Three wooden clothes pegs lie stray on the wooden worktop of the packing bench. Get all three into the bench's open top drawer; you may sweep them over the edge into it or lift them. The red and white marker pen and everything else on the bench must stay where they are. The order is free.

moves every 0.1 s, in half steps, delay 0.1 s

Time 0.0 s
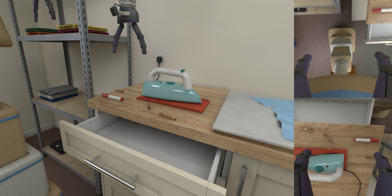C517 R484500412500600500415500552126t500426646i500574647e471409363 L388467443500600500585500448126t500575646i500426647e327384445

R496496498 L496498498
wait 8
R500498498t500501500i500499500
R516496490t500512500i500488500
R536494478
R564492462t500510499i500490499
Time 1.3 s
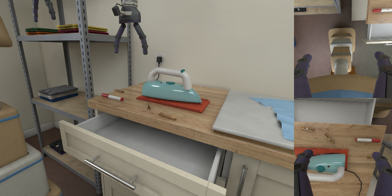C517 R488500410499600500415499552112t500435647i500564647e472409361 L388467443500600500585500448126t500575646i500426647e327384445

R586492449500500498500t500507499i500490499
R598492441t500506500i500489500
R602490439t500506500i500488500 L496498500
R600490441t500506500i500488498
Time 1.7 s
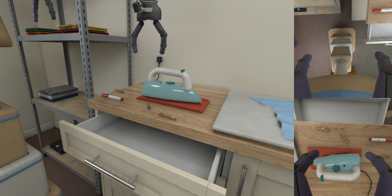C517 R509499398499600500415499552092t500444646i500552647e473411359 L388467443500600500585500448126t500575646i500426647e327384446

R592490447t500507500i500488494
R568492459t500508500i500487488
R542492474t500508499i500487486
R520494486t500508496i500489490
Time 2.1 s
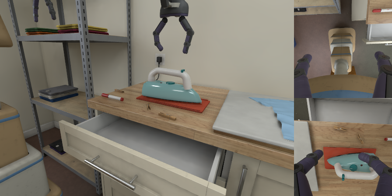C517 R525498389499600500415499552065t500453646i500534635e474415364 L388467443500600500585500448126t500575646i500426647e327384446

Rt500508493i500490495
Rt500509490i500490499
Rt500512488i500495500
Rt500510491i500495500
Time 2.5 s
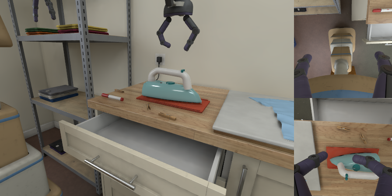C517 R526497389500600500415500552041t500466635i500523631e474415365 L388467443500600500585500448126t500575646i500426647e327384446

Rt500508495i500496500
R494496498t500505499
R490496498t500505500
R490496498t500507500
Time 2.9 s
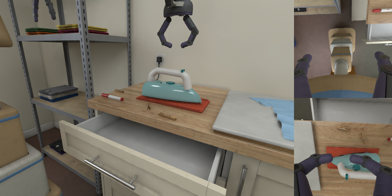C517 R526497389500600500415500552029t500474630i500519631e474415364 L388467443500600500585500448126t500575646i500426647e327384446

Rt500505499i500496498
Rt500508497i500489495
Rt500500499i500497498
Rt500498501i500503502
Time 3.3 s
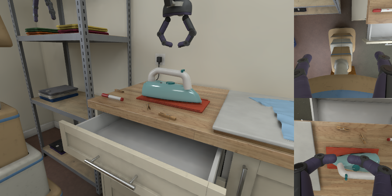C517 R525497389500600500415500552014t500482628i500513628e474415364 L388467443500600500585500448126t500575646i500426647e327384446

R496502498t500498502e502512506 L496504498e506510500
R496512498i500505502e500518506 L496514498e506520502
R494524498t500501500e498526506 L496524500e506532502
R494532498i500501500e498536506 L496532500e506542502
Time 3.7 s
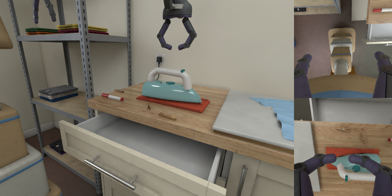C517 R526501389500600500415500552023t500480630i500519631e474417364 L388471443500600500585500448126t500575646i500426647e327387446

R494540498e500542506 L496542498e506548502
R496548500e502548506 L496552498e510552504
R496546500e502546506 L496548500e508550504
R496540498e500544506 L496542500e506546502
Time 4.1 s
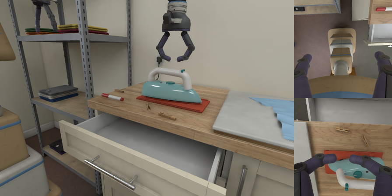C517 R526511389500600500415500552023t500480630i500519631e474426364 L388482443500600500585500448126t500575646i500426647e328397448

R494536498e500542506 L496538498e506544500
R494538498e502544506 L494538498e506544502
R496538498e502544506 L496540500e506544502
R496536498e500542506 L496538500e506544500
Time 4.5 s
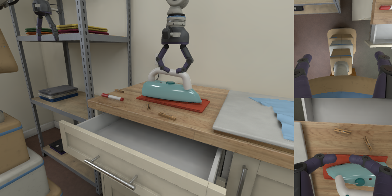C517 R525521389500600500415500552023t500480630i500519631e474435364 L388491443500600500585500448126t500575646i500426647e328407448

R496536500e500542506 L496538498e506544500
R496536500e500544506 L496536498e506544500
R496538498e502544506 L496538500e506546500
R496540498e502546506 L496540500e506546502
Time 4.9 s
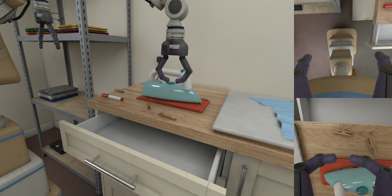C517 R525529389500600500415500552023t500480630i500519631e473443364 L388499443500600500585500448126t500575646i500426647e329416449

R496536498e502544506 L496538498e506544500
R496534498e500542506 L496536498e506544500
R496536498e500542506 L496538498e506546502
R496540500e502546506 L496542500e506548502
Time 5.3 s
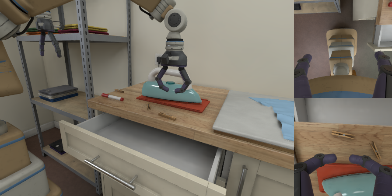C517 R525538389500600500415500552023t500480630i500519631e473451364 L388508443500600500585500448126t500575646i500426647e329425450

R496538500e502546506 L496540500e506546502
R496538498e502544506 L496540500e506546502
R496538498e502544506 L496540498e506546502
R496532498e500540506 L496534498e506544500
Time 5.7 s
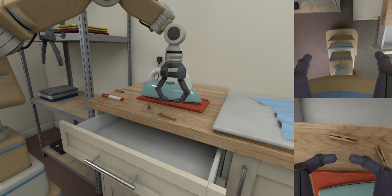C517 R525548389500600500415500552023t500480630i500519631e473460364 L388518443500600500585500448126t500575646i500426647e329435451

R496522498e498534506 L498522498e502538496
R496512498e498524506 L496514498e504526496
Le506512500
hold
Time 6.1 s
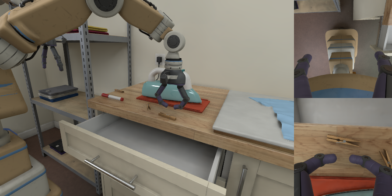C517 R525551389500600500415500552023t500480630i500519631e473464364 L388521443500600500585500448126t500575646i500426647e329440450

hold
L498500500
R496498500
R496498500
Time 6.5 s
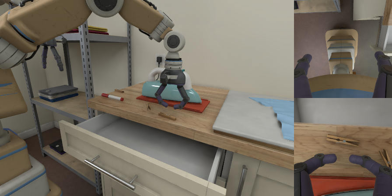C517 R525551389500600500415500552023t500480630i500519631e473464364 L388521443500600500585500448126t500575646i500426647e329440451

R496502500
R496506498
R496508498
R498508500
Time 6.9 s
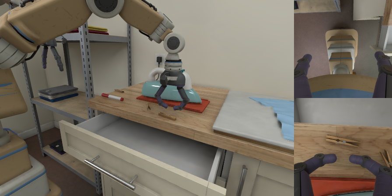C517 R525553389500600500415500552023t500480630i500519631e473465364 L388521443500600500585500448126t500575646i500426647e329440451

R498508500
R496508500
R496506498
R496506498
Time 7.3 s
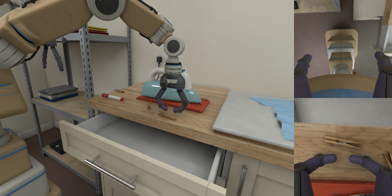C517 R526555389500600500415500552023t500480630i500519631e474466364 L388521443500600500585500448126t500575646i500426647e329440451

R496508498
R496508500
R498508500
R498506498
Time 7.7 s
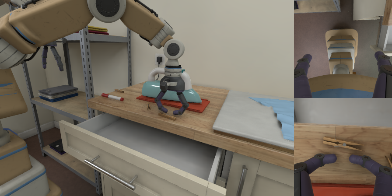C517 R526558389500600500415500552023t500480630i500519631e475468364 L388521443500600500585500448126t500575646i500426647e329440451

R496506498
R496508500
R496508500
R496494498
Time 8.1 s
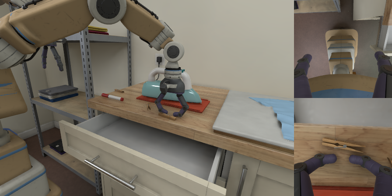C517 R526559389500600500415500552022t500480629i500518629e475468364 L388521443500600500585500448126t500575646i500426647e329440451

hold
R498496500
hold
hold
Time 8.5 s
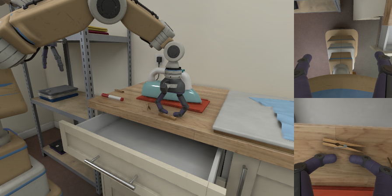C517 R526559389500600500415500552022t500480630i500519630e475468364 L388521443500600500585500448126t500575646i500426647e329440451

hold
R488494486
R480494472
R476494464
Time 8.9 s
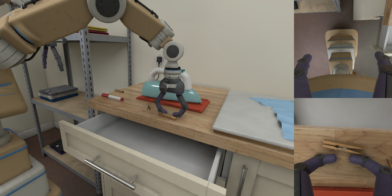C517 R524558386500600500415500552022t500480630i500519630e474466361 L388521443500600500585500448126t500575646i500426647e329440451

R476494464
R478496468
R478498472
R480496474
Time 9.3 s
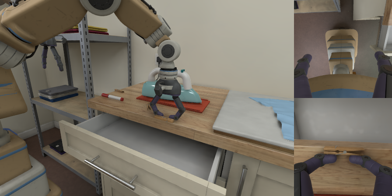C517 R520558379500600500415500552022t500480630i500519631e473464352 L388521443500600500585500448126t500575646i500426647e329440451

R484496476
R488496484
hold
hold
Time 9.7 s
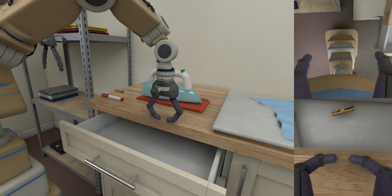C517 R518558376500600500415500552022t500480630i500519631e473464348 L388521443500600500585500448126t500575646i500426647e329440451

hold
hold
hold
R498496500
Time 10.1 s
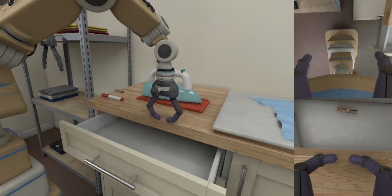C517 R518558376500600500415500552022t500480630i500519631e473464348 L388521443500600500585500448126t500575646i500426647e329440451

hold
hold
hold
R494486506t500498500i500502500
R490476518
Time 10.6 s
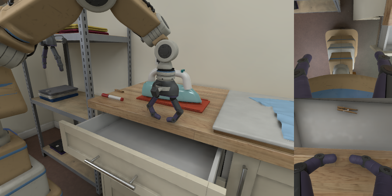C517 R518558376500600500415500552022t500480630i500519631e473463349 L388521443500600500585500448126t500575646i500426647e329440451

R482472536500488500500
R472474554500472500500
R467480574500456500500
R463486586500448500500
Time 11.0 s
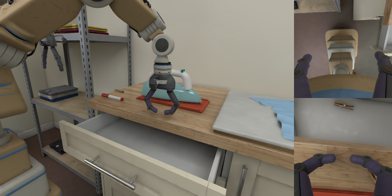C517 R514553386500600500408500540026t500478630i500521631e471459356 L388521443500600500585500448126t500575646i500426647e329440451

R463492588500446500500
R465496580502450500500e496504554
R470498562502462500500e502514538
R480498540502478500500e506516526
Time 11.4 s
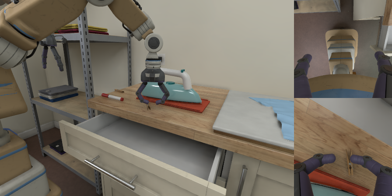C517 R507552404500600500400500502026t500478630i500521631e469458367 L388521443500600500585500448126t500575646i500426647e329440450

R490496520500490500500e504512516
R494496506e502506508
hold
hold
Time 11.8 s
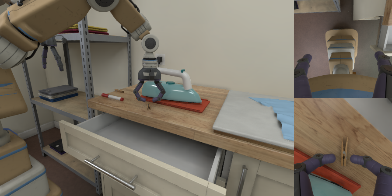C517 R505553409500600500400500495026t500478630i500521631e470459368 L388521443500600500585500448126t500575646i500426647e329440450

R496508498502500500500
R496522498
R496526498500498500500
R496522498500498500500
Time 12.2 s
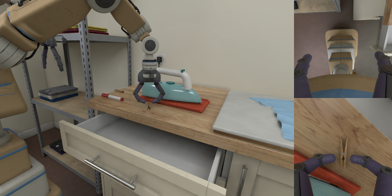C517 R505556409500600500400500495026t500478630i500521631e471462368 L388521443500600500585500448126t500575646i500426647e329440451

R496512498
hold
hold
hold
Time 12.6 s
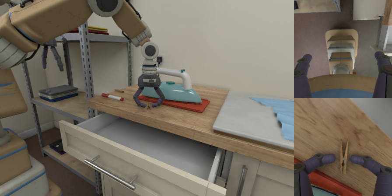C517 R505559408500600500400500494026t500478630i500521631e472463368 L388521443500600500585500448126t500575646i500426647e329440451

Rt500506500i500495500
hold
Rt500505500i500495500
Rt500503500i500495500
Ri500495500
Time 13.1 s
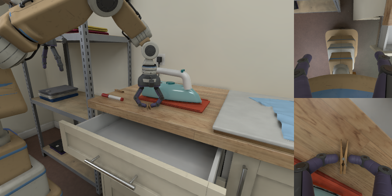C517 R505559408500600500400500494015t500484630i500516631e472463368 L388521443500600500585500448126t500575646i500426647e329440451

Rt500502500i500495500
Rt500503500i500495500
Rt500499500i500499500
Rt500501498i500496497
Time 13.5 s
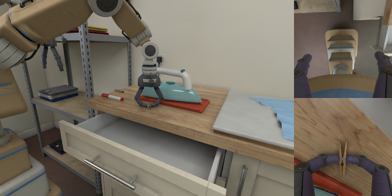C517 R505559408500600500400500494010t500486630i500512631e472463368 L388521443500600500585500448126t500575646i500426647e329440451

Rt500504497i500493495
Rt500506496i500491494
Ri500492496
Rt500506497i500491496
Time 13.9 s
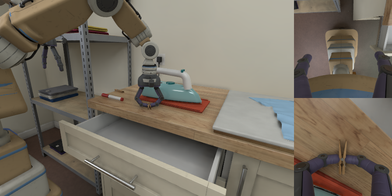C517 R505559408500600500400500494008t500486629i500510629e472463368 L388521443500600500585500448126t500575646i500426647e329440451

Rt500506498
hold
hold
R494486494
R488474486
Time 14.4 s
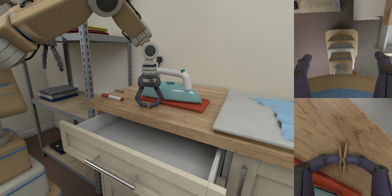C517 R505559408500600500400500494007t500487629i500511630e471462368 L388521443500600500585500448126t500575646i500426647e329440451

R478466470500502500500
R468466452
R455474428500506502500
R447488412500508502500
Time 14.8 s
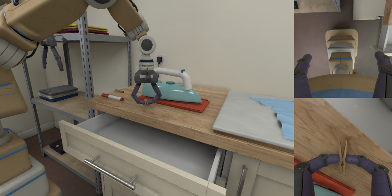C517 R500552401500600501400500495007t500487629i500511630e470457355 L388521443500600500585500448126t500575646i500426647e329440451

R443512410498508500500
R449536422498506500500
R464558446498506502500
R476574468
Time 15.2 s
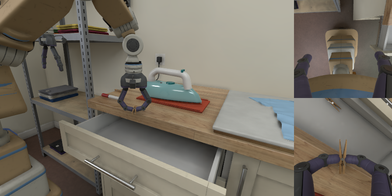C517 R489557383500600501400500501007t500487629i500511630e470463337 L388521443500600500585500448126t500575646i500426647e329440451

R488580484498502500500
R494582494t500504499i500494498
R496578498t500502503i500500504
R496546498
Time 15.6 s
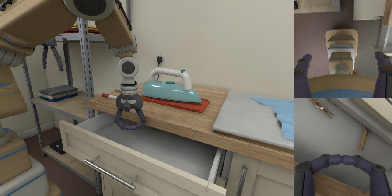C517 R488576380499600500400499502000t500491628i500504628e475473340 L388521443500600500585500448126t500575646i500426647e329440451

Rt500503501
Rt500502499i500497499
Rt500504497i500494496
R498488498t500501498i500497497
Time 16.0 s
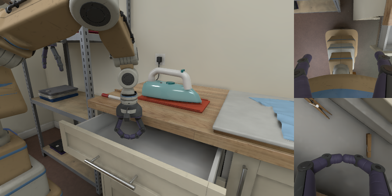C517 R487580380500600500400500502000t500492631i500505631e476474340 L388521443500600500585500448126t500575646i500426647e329440451

R498474498t500494499i500506499
R496454500t500488500i500514500
R496434500t500488501i500515501
R496412502502496502500t500492501
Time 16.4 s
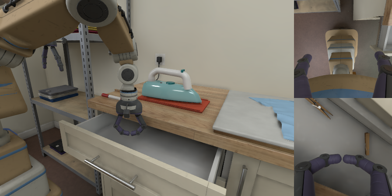C517 R487573380500600501400500502013t500484630i500513630e473469337 L388521443500600500585500448126t500575646i500426647e329440451

R494394510506492504500
R488398534510488504500t500499500
R480412564512486504500
R473440590514482504500
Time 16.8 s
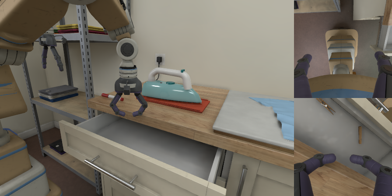C517 R486552386498600507400498496026t500479631i500521631e468459335 L388521443500600500585500448126t500575646i500426647e329440451

R467472606516482504500
R465490612518482504500
R465494614520482504500
R465496614522482504500
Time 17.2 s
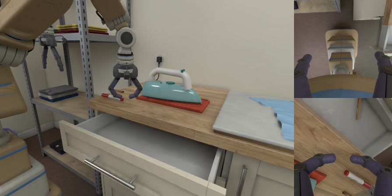C517 R479547409494598517402497482026t500479630i500521631e469456349 L388522443500600500585500448126t500575646i500426647e329440451

R465498614522482504500
R465498612522482502500
R465498616522482500500
R467500614522484500500
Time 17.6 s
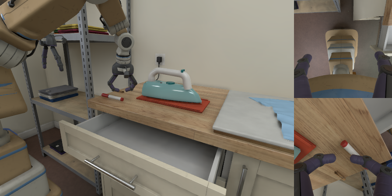C517 R472547434489595529405499468026t500479630i500521631e469457364 L388521443500600500585500448126t500575646i500426647e329440450

R465504614522484500500e505532570
R469508606520486498500e505540568
R473514594516490498500e496534566
R477516576514492500500
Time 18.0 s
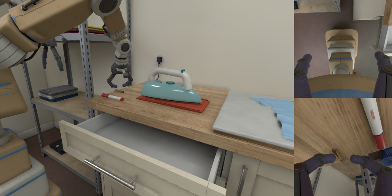C517 R465549459485591540409504458026t500479630i500521631e469463380 L388521443500600500585500448126t500575646i500426647e329440450

R484514550510496500500
R492510528506498498500
hold
hold
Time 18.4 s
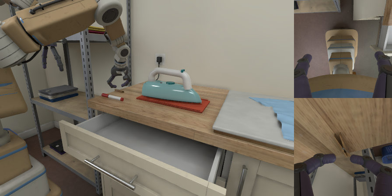C517 R463552469484589544411506455026t500479630i500521631e468466385 L388521443500600500585500448126t500575646i500426647e329440450

R498496498502500500500
hold
R498506498
R500518498
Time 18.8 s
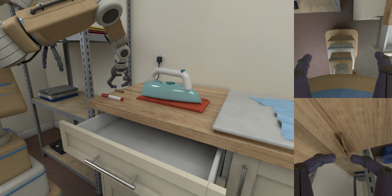C517 R463552468484588544411507455026t500479630i500521631e468467385 L388521443500600500585500448126t500575646i500426647e329440450

R500522498502500500500e510524502
R500522498
R498514498
hold
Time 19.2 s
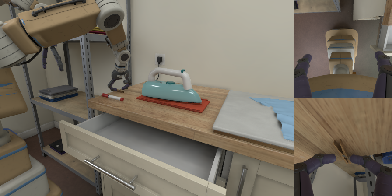C517 R463557468484588545411507455026t500479630i500521631e470470385 L388521443500600500585500448126t500575646i500426647e329440450

hold
hold
R498498498t500503500i500498500
R498500498t500506500i500495500
hold
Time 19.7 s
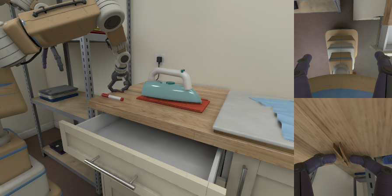C517 R463558468484588545411507455021t500481631i500519630e470471385 L388521443500600500585500448126t500575646i500426647e329440450

R498500500t500504499i500495500
R498500500i500495500
Rt500502500
Rt500503500i500496500
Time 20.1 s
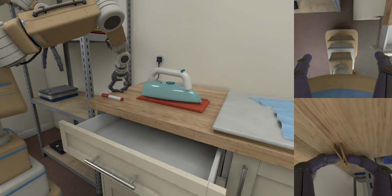C517 R463558468484588545411507455012t500485630i500514630e470471385 L388521443500600500585500448126t500575646i500426647e329440450

Rt500499500i500500501
Rt500501498i500496498
Rt500503497i500493496
R498498498t500505496i500491495
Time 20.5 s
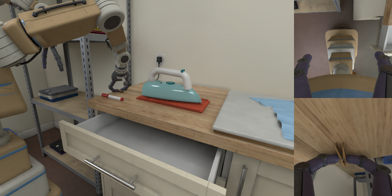C517 R463558468484588545411507455010t500486629i500512629e470471385 L388522443500600500585500448126t500575646i500426647e329440450

R498486494t500504498i500494497
R496474484500502500500t500502500i500497499
R496462466496504500500t500501501i500498500
R496458448492506500500
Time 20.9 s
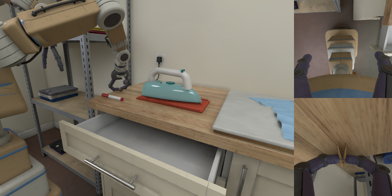C517 R463554465484588544410506456009t500486629i500512630e470467381 L388521443500600500585500448126t500575646i500426647e329440450

R495460422486512500500i500497499
R493468400482516502500t500503499i500495498
R493478386478518502500t500504498i500494497
R493488382476518500500i500493497
